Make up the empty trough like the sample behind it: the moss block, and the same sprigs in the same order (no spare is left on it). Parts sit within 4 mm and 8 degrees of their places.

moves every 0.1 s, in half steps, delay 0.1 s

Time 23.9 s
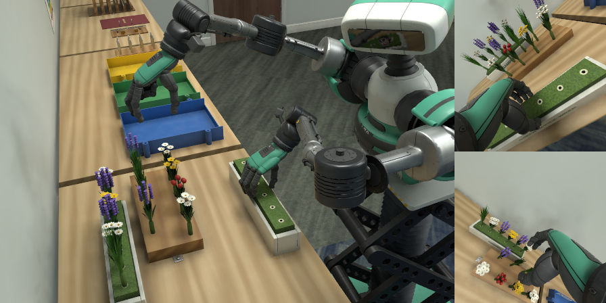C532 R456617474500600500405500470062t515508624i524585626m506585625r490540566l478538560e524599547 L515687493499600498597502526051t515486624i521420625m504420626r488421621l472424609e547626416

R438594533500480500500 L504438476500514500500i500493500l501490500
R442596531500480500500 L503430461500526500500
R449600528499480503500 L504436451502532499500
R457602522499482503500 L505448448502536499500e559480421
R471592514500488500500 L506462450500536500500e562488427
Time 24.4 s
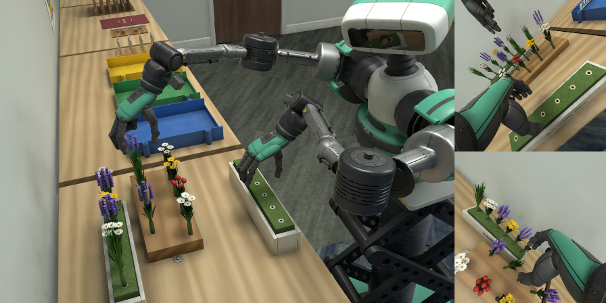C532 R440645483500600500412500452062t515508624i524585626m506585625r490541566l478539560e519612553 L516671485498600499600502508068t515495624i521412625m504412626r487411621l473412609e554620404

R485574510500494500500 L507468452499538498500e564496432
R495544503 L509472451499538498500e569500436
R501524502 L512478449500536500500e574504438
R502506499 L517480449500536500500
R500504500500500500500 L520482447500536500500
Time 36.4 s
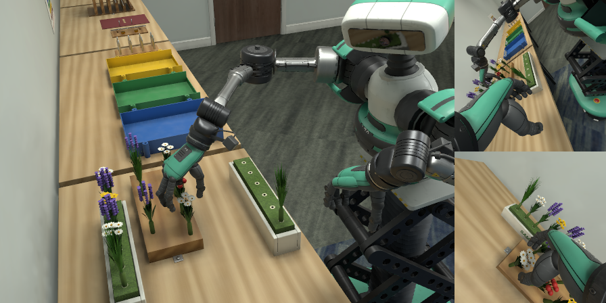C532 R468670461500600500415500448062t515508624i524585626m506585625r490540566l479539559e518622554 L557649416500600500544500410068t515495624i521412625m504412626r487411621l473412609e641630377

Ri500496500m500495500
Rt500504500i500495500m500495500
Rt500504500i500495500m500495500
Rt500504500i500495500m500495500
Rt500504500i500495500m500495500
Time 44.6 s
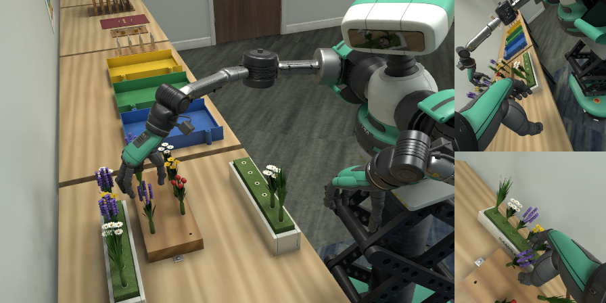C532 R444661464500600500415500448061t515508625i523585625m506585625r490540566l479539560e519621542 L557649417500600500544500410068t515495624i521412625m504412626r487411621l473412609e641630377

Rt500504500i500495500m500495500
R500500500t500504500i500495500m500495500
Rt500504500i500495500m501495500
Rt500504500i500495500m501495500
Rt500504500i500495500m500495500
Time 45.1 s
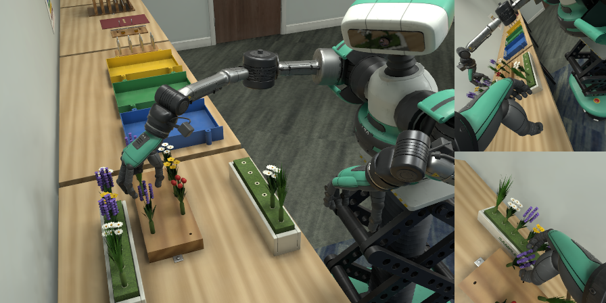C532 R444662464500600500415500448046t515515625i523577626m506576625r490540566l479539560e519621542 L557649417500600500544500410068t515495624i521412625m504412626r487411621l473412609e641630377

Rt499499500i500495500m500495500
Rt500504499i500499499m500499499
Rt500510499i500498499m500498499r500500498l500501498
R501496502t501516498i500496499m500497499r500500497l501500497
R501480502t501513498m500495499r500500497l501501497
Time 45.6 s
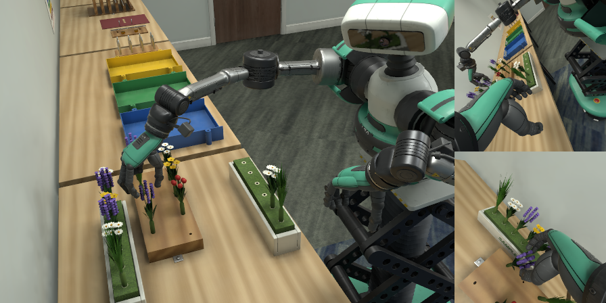C532 R444662464500600500415500448042t515517624i524574625m507574625r490540565l478539559e519621542 L557649416500600500544500410068t515495624i521412625m504412626r487411621l473412609e641630377

R503460501t501513498i499492499m500492498r500500497l501501497
R509444500r500500497
R518436504i499492499r500500497l500500498
R540432513r500500497l500500498
R564432520
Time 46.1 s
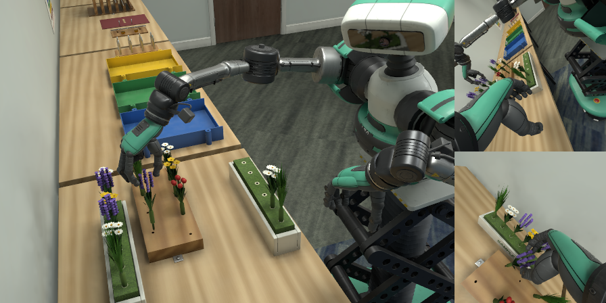C532 R446652464500600500415500448038t515519624i524572625m507572625r490540561l479540555e520616542 L557649416500600500544500410068t515495624i521412625m504412626r487411621l473412609e641630377

R582440526t501512498r500501497l500501498
R592450527
R598460529
R599468528r499501499l500501499
R602476529
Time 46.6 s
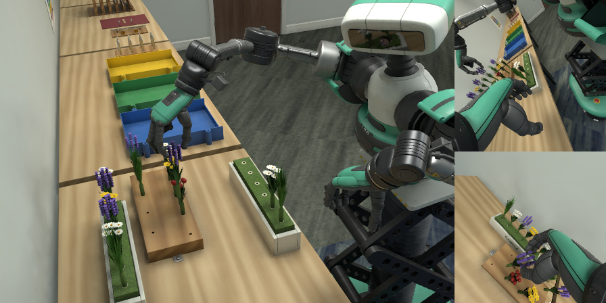C532 R466638470499600500415499448036t515520624i524571625m507571625r490541557l478541552e521609559 L557649417500600500544500410068t515495624i521412625m504412626r487411621l473412609e641630377

R604482528
R605490530r500502499l500500499
R605496530
R604502528e517486543
R604508528
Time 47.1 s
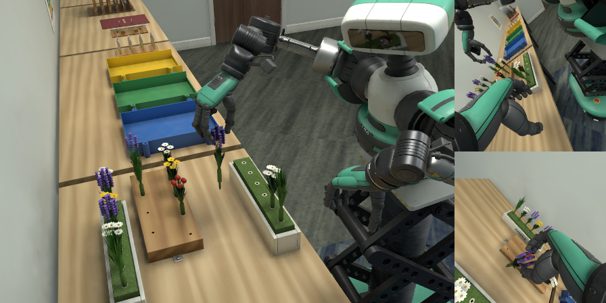C532 R489634477499600500415499448036t515520624i524571625m507571625r490543556l478542551e524606573 L557649416500600500544500410068t515495624i521412625m504412626r487411621l473412609e641630377

R601518527502500499500
R594530527
R569538521
R542540512
R519532506
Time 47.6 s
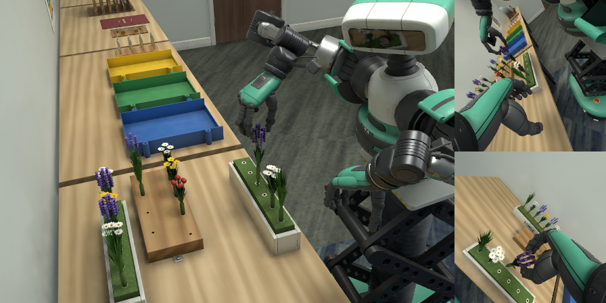C532 R516639485499600500415499448035t515521624i524571625m507571625r490543556l478542551e527605581 L557649417500600500544500410068t515495624i521412625m504412626r487411621l473412609e641630377

R507520501
R502510499
hold
R500502500
hold
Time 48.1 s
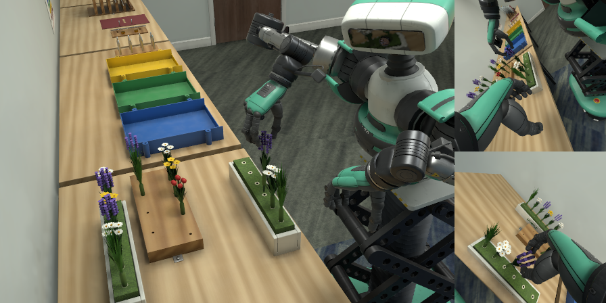C532 R518644485500600500415500448035t515521624i524571625m507571625r490543556l478542551e527607582 L557649416500600500544500410068t515495624i521412625m504412626r487411621l473412609e641630377

hold
hold
R502500499
R504504498
R504512498
R502518499
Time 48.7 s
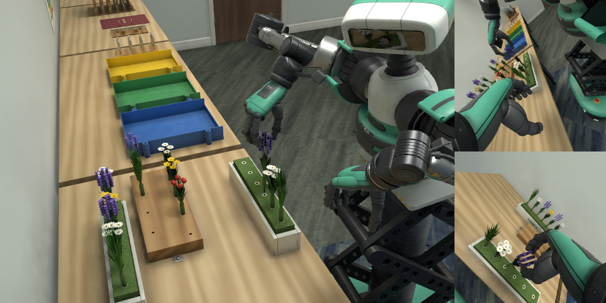C532 R519645485500600500415500448035t515521624i524571625m507571625r490543556l478542551e527607582 L557649416500600500544500410068t515495624i521412625m504412626r487411621l473412609e641630377

R498522501
R496522502
R496522502499500498500
R496520500
R497516499499500498500
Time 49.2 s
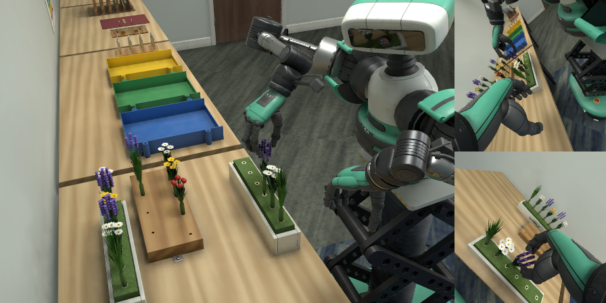C532 R518651485501600500415501448035t515521624i524571625m507571625r490543556l478542551e526609582 L557649416500600500544500410068t515495624i521412625m504412626r487411621l473412609e641630377

R497510499
R500504500
hold
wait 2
R500502500t501506499i500497499m500498499
Rt500499500i500499500m500499500
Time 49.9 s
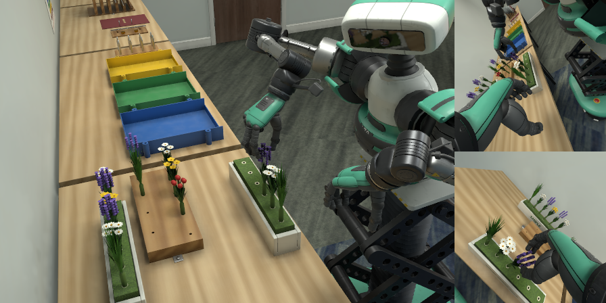C532 R518652485501600500415501448035t515521624i524571625m507571625r490543556l478542551e526611583 L557649416500600500544500410068t515495624i521412625m504412626r487411621l473412609e641630377

Ri500501500m500501500
Rt500499500i500502500m500502500
Rt500499500i500503500m500503500
R500498500t500498500i500503500m500503500
R500480500t500491500i500509500m500509500r500498504l500499503
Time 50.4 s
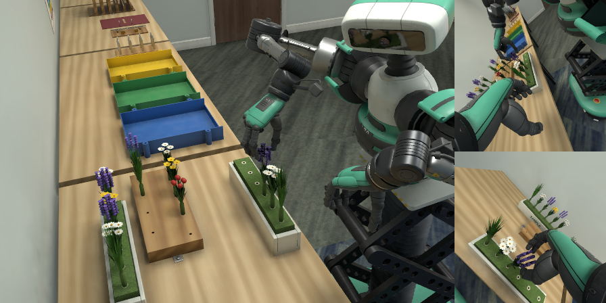C532 R518653485501600500415501448041t515518624i524574625m507574625r490543556l478542551e526611583 L557649416500600500544500410068t515495624i521412625m504412626r487411621l473412609e641630377

R497458504t500490500i500511500m500511500r500499503
R488440511t500493500r500498507l501498506
R471438519r500500504l501499504
R446450531t500499500r500500504l500500503e518488527
R424472540r500500502l500500502e517502534
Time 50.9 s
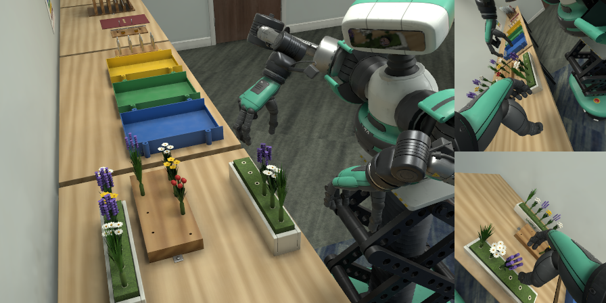C532 R515642487501600500415501448061t515509624i524585625m507585625r490541562l478540556e528608584 L557649416499600500544500410068t515495624i521412625m504412626r487411621l473412609e641630377

R408494544r500500502
R401510539
R398522533r500499501l501500501
R399528526r500499501
R399536522
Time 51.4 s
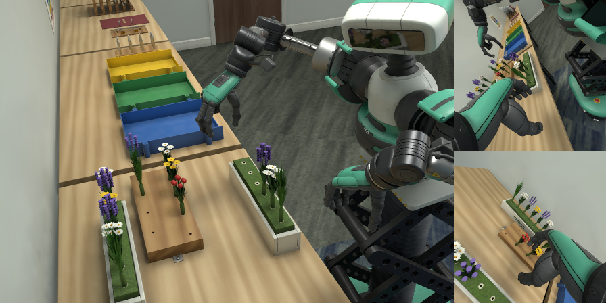C532 R492641496501600500415501448062t515508624i524585625m507585625r490541565l478539558e530612591 L557649417499600500544500410068t515495624i521412625m504412626r487411621l473412609e641630377

R401542516r500500501l500500501
R403548511r500500501
R408554508
R419566507500500504500
R431576506
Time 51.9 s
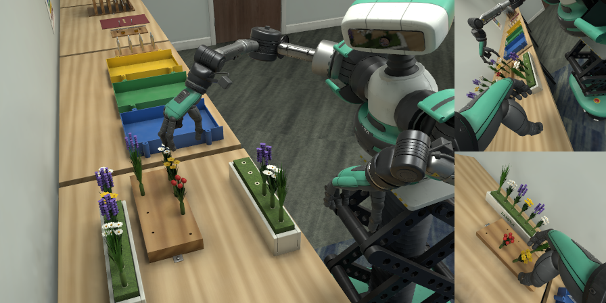C532 R465654501501600500415501448062t515508624i524585625m507585625r490541566l478539560e527618587 L557649416499600500544500410068t515495624i521412625m504412626r487411621l473412609e641630377

R455574505
R477564503e496518496
R493542499
R499520498
R502506499
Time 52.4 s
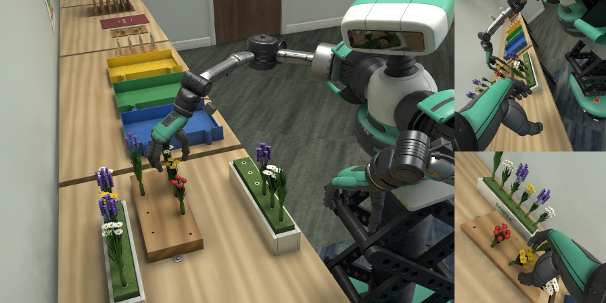C532 R456669502500600500415500448062t515508624i524585625m507585625r490541566l478539560e525624585 L557649417500600500544500410068t515495624i521412625m504412626r487411621l473412609e641630377

R503504501
R502502499
hold
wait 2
R502502499t500506500i500495500m499495500
R504504498
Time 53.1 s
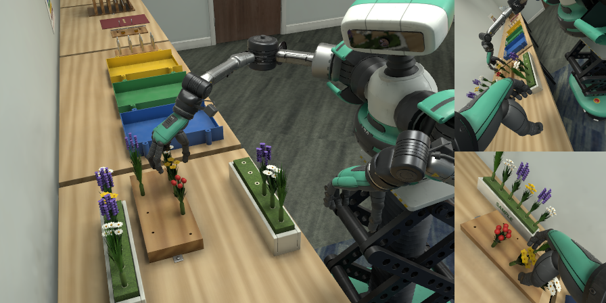C532 R456670502500600500415500448062t515508624i524585625m507585625r490541566l478539560e525625585 L557649416500600500544500410068t515495624i521412625m504412626r487411621l473412609e641630377

Ri500495500
Rt500504500i500495500m500496500
Rt500504500i500495500m500496500
Rt500504500i500495500m500496500
Rt500504500i500495500m500496500
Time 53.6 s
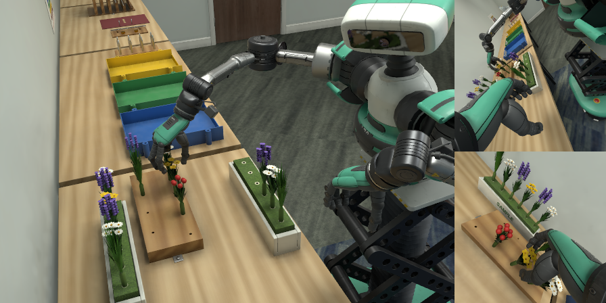C532 R457671502500600500415500448049t515515624i524578625m506579625r490541566l478539560e525625585 L557649416500600500544500410068t515495624i521412625m504412626r487411621l473412609e641630377

Rt500504500i500495500m500496500
Rt500499500i499500500m500496500
Rt500504500i499499500m500499500r500500499
Rt500510498i499497499m500498499r500500497l501500498
R500496500t501515498i500494499m500497499
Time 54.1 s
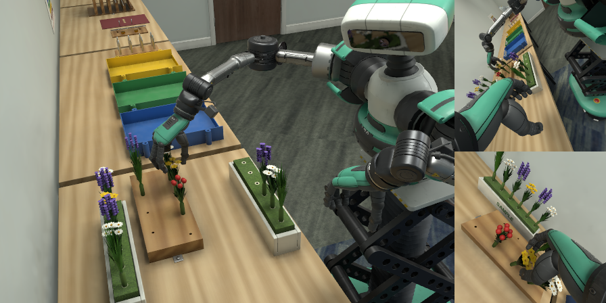C532 R457671502500600500415500448043t515516624i524574625m506574625r490541566l478539560e525625585 L557649416500600500544500410068t515495624i521412625m504412626r487411621l473412609e641630377

R502480499t501513498m500495499r500500497l501500497
R503458501i500492499m500493499r500500497
R511440499r500500497l500500498
R522430500t501511498i499492499r500500497l500500498
R547428501t501512498r500500497l500500498
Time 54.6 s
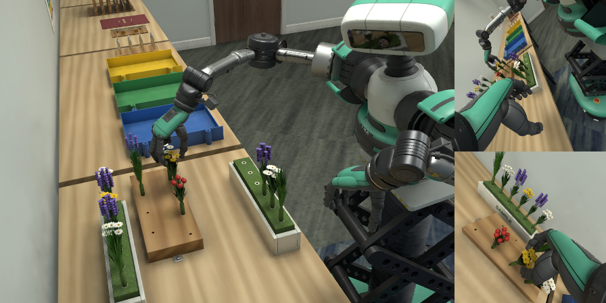C532 R457664502500600500415500448038t515520624i524572625m506573625r490540561l479540556e525622585 L557649416500600500544500410068t515495624i521412625m504412626r487411621l473412609e641630377

R572430502
R591438503i499494499r500501497l500501498
R600446503
R605458503
R608468502r499501499l500501498e523478529
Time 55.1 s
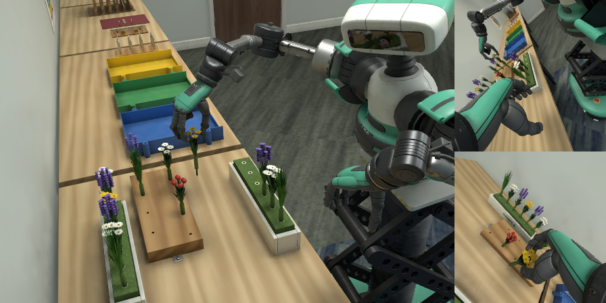C532 R476647502499600500415499448036t516521624i523571625m506572625r490541557l478540553e530616592 L557649417500600500544500410068t515495624i521412625m504412626r487411621l473412609e641630377

R611482498
R611496493
R608516488t500512498i499493499m500493498r500502499
R600530485
R576540486
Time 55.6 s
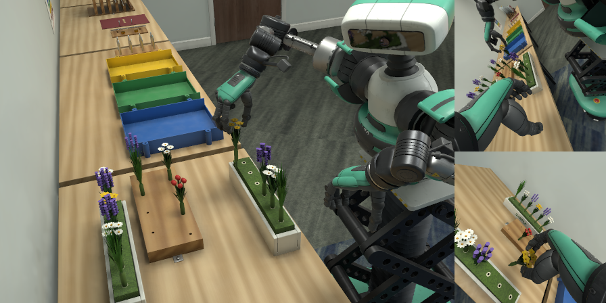C532 R503644501499600500415499448035t516521624i523571625m506572625r490542556l478541551e534613597 L557649417500600500544500410068t515495624i521412625m504412626r487411621l473412609e641630377

R546544490
R521534494
R507520496
R500508500
R500504500
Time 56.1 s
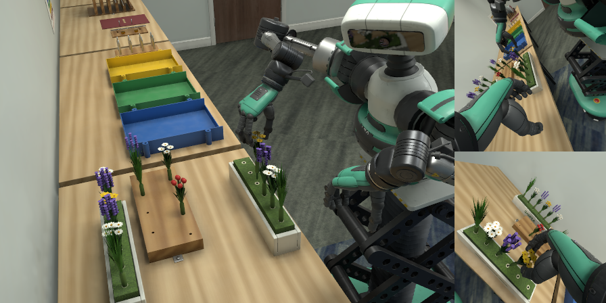C532 R515652499500600500415500448034t515522624i523570625m506571625r490543556l478541551e533615597 L557649417500600500544500410068t515495624i521412625m504412626r487411621l473412609e641630377

hold
hold
R500500500500502500500
hold
hold
R500500500
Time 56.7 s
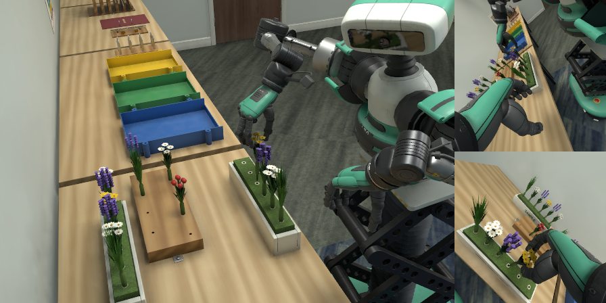C532 R515653498500600500414500448034t515522624i523570625m506571625r490543556l478541551e533615596 L557649417500600500544500410068t515495624i521412625m504412626r487411621l473412609e641630377

R499504498
R499510498
R499516498
R500520500
R500524500
R500524500e501504502
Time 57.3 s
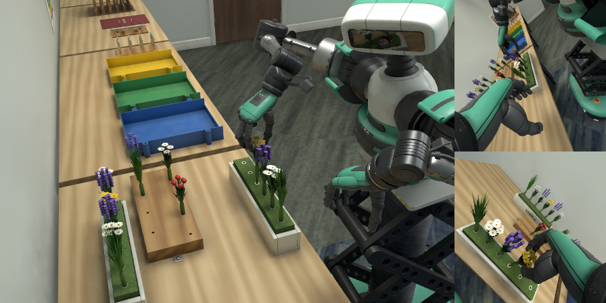C532 R515656498500600500414500448034t515522624i523570625m506571625r490543556l478541551e533616596 L557649416500600500544500410068t515495624i521412625m504412626r487411621l473412609e641630377

R500520500
R500514500
R500512500
hold
hold
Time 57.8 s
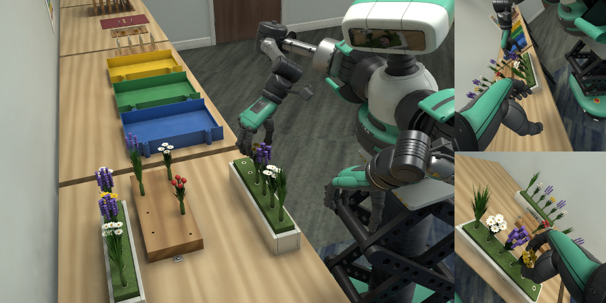C532 R515661498500600500414500448034t515522624i523570625m506571625r490543556l478541551e533617597 L557649416500600500544500410068t515495624i521412625m504412626r487411621l473412609e641630377

hold
R500500500t501509498i500495499m500496499
R500502500t500503500i500498500m500499500
Rt500499500i500501500m500501500
Rt500499500i500502500m500501500
Rt500498500i500502500m500502500
R501498502t500498500i500502500m500502500
R501478502t500495500i500507500m500506500r500499501l500499501
R496456502t500490500i500512500m500511500r500500503l501498503
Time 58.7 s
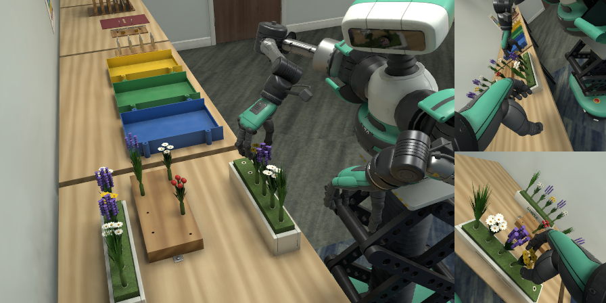C532 R514661498500600500414500448040t515518624i523573626m506574625r490543556l478541551e533618597 L557649416500600500544500410068t515495624i521412625m504412626r487411621l473412609e641630377

R484436508t500491500i500511500m500510500r500499504l501498505
R465430515500502500500m500506500r500497505
R439438526500504500500r500498506
R417454535500506500500r500500503l500500502
R403472538500508500500r500500503
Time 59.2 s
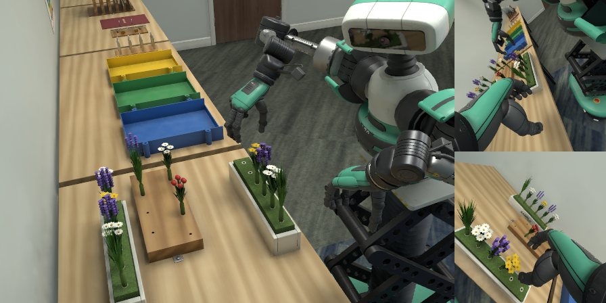C532 R507647501500600500414500450062t515509624i523585626m506585625r490540562l479539556e534614598 L557649416499600500544500410068t515495624i521412625m504412626r487411621l473412609e641630377

R397484536500508500500r500500502l500500502e502502504
R396492534500510500500e498498496
R395494531500510500500r500500501l500500502
R394496529501510502500
R392500525501512502500l501500501
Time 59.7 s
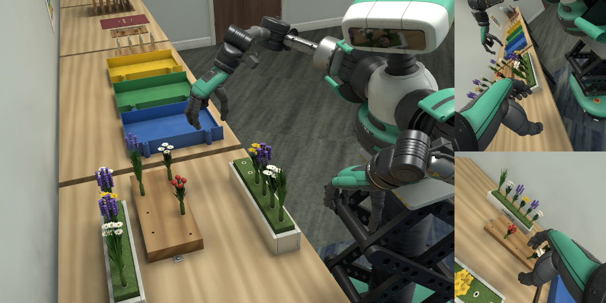C532 R481643510501600500410501456062t515508624i523585626m506585625r490541565l478539559e534614598 L557649416499600500544500410068t515495624i521412625m504412626r487411621l473412609e642629377

R391498524499514503500
R392500521499514503500
R394502520499514503500
R394506520501514502500
R395514522501516502500
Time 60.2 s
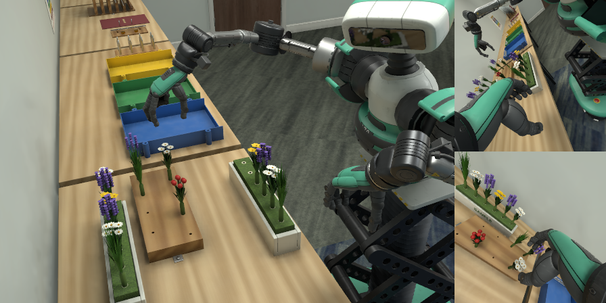C532 R454643517500600500406500467062t515508624i523585626m506585625r490541566l479539559e528615589 L557649417500600500544500410068t515495624i521412625m504412626r487411621l473412609e642629377

R398526524501516502500
R409546528499514503500
R424562527499512503500
R450568521
R474562511501504502500
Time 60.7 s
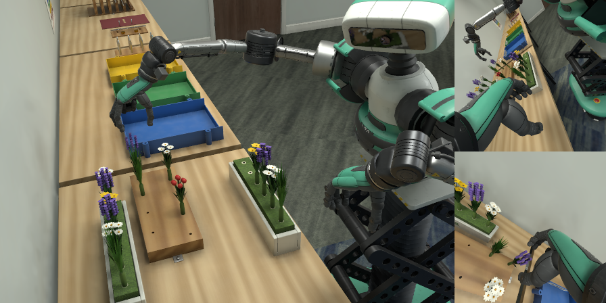C532 R429652524501600500402501478062t515508624i523585626m506585625r490541566l479539559e522618576 L557649416499600500544500410068t515495624i521412625m504412626r487411621l473412609e642629377

R492542502
R500522500
R502508499
hold
R499502498
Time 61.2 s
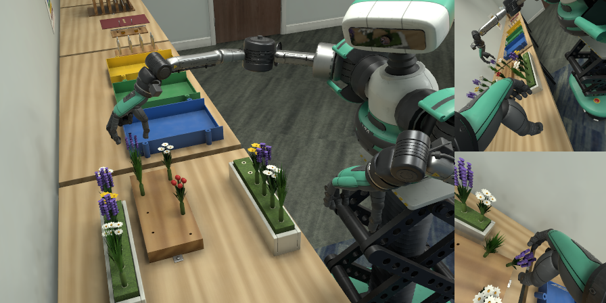C532 R426661525500600500402500480062t515508624i523585626m506585625r490541566l479539559e521622575 L557649416500600500544500410068t515495624i521412625m504412626r487411621l473412609e642629377

hold
hold
hold
R500502500t500505500i500496500m500495500
R498502501
R498502501t500505500i500496500m500495500
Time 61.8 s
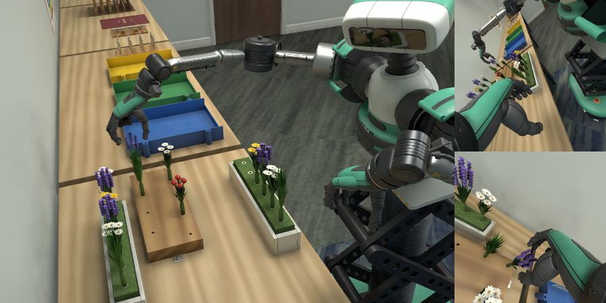C532 R426662525500600500402500480058t515510624i523583626m506583625r490541566l479539559e521622575 L557649417500600500544500410068t515495624i521412625m504412626r487411621l473412609e642629377

Rt500504500i500496500m500495500
R500500500t500504500i500495500m500495500
Rt500504500i500495500m500495500
Rt500504500i500495500m500495500
Rt500504500i500494500m500495500
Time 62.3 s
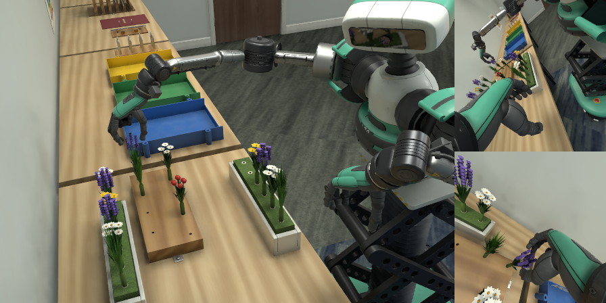C532 R425662525500600500402500480046t515516624i523577626m506576625r490541566l479539559e521622574 L557649417500600500544500410068t515495624i521412625m504412626r487411621l473412609e642629377

Rt500499500i500494500m500501500
Rt500501500i500499500m500499500
Rt500507499i500498499m500497499l500500499
R500496500t501513498i500496499m500494499r500500497l500500497
R500480500t501515498i499494499m500494499
R503458501t501513498m500494498r500500497l501500497
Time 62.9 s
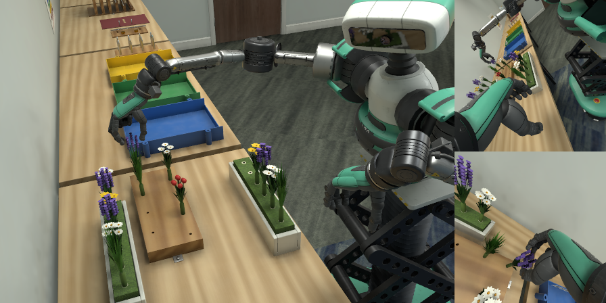C532 R425662525500600500402500480041t515518624i524573625m506573625r490541565l479539558e521622574 L557649417500600500544500410068t515495624i521412625m504412626r487411621l473412609e642629377

R508442503t501513498i499492499m500492498r500500497l501501498
R519434506l501501498
R544434516r500500497l500500498
R569436526
R588446532m500495499r500501497l500500498
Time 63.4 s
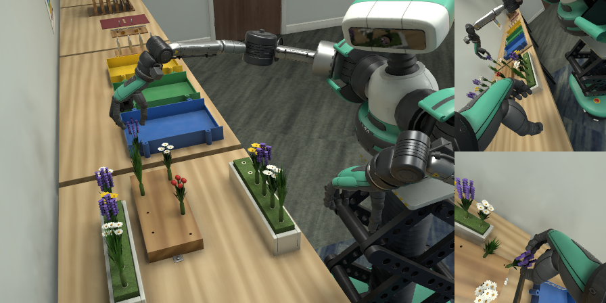C532 R430648526500600500402500480037t515519624i523571626m506571625r490540560l479540554e523617577 L557649416500600500544500410068t515495624i521412625m504412626r487411621l473412609e642629377

R597456532e547484584
R602464525
R605470517r499501498l500501499
R606472502
R608474488
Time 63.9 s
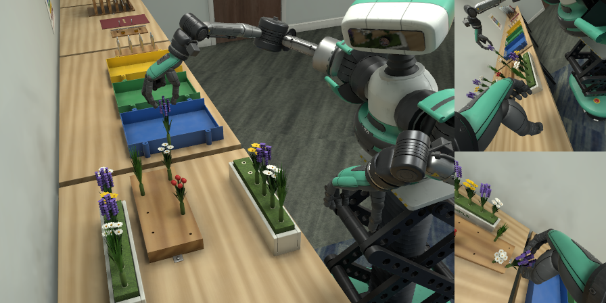C532 R454637533499600500402499480035t515520624i523570626m507571625r490542557l479540552e534614597 L557649417500600500544500410068t515495624i521412625m504412626r487411621l473412609e641630377

R606480471r500501499l500501499
R604484461
R600494454
R600498450t500513498i500493498m499493498
R600504450e502480495
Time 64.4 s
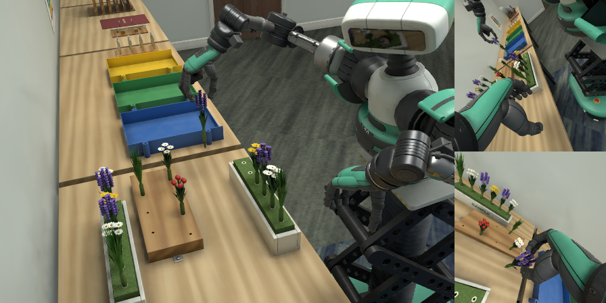C532 R480633526499600500402499480035t515521624i523570626m507571625r490543556l478542551e540612603 L557649416500600500544500410068t515495624i521412625m504412626r487411621l473412609e641630377

R601510451e498482492
R598522455e494488487
R590532461500500500500e491494487
R565542474e495498494
R541542484e496502496
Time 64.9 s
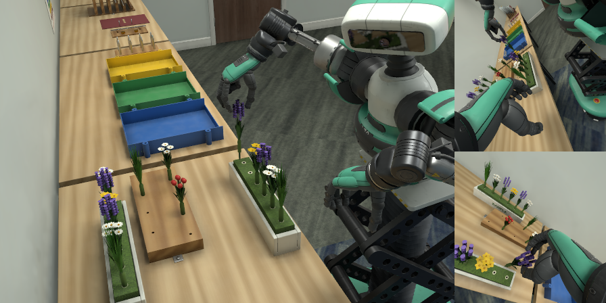C532 R505637514499600500402499480034t515521624i524569625m506570625r490543556l478542551e539609602 L557649417500600500544500410068t515495624i521412625m504412626r487411621l473412609e641630377

R519534493
R505520497499500498500
R500510500
R500506500
Rt502513497i499494499
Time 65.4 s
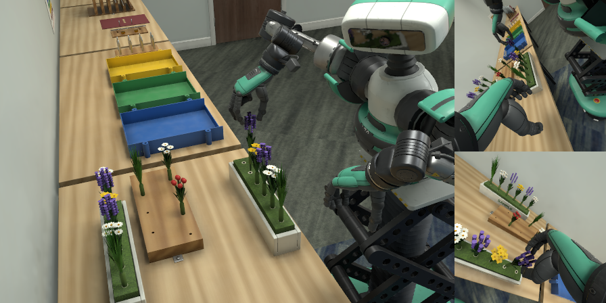C532 R511644512500600500402500481034t515521624i524569625m506570625r490543556l478542551e538610601 L557649417500600500544500410068t515495624i521412625m504412626r487411621l473412609e641630377

hold
hold
R499502503
R498508505
R497514504
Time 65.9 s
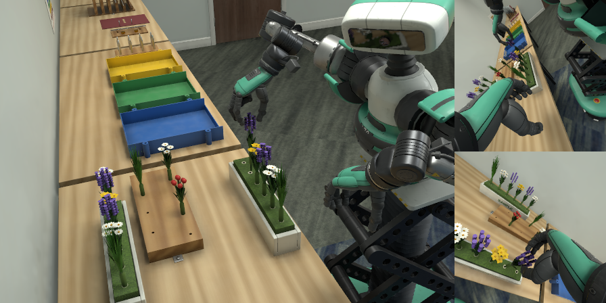C532 R511645512500600500402500480034t515521624i524570625m506570625r490543556l478542551e538611601 L557649416500600500544500410068t515495624i521412625m504412626r487411621l473412609e641630377

R498518501
R499522498
R499524498502500499500
R498522496
R498520496504500498500
